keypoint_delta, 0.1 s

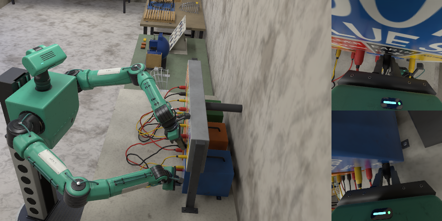R 147 1239 1130, 53 70 47, -4 57 -82, 21. L 152 1032 1177, 50 87 -2, -4 0 -100, 21. Base. Camera 1287, 4 58 82, 100 -7 0

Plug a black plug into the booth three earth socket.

R512500500502509483504485518 L513500501503499519502499476 B500500500
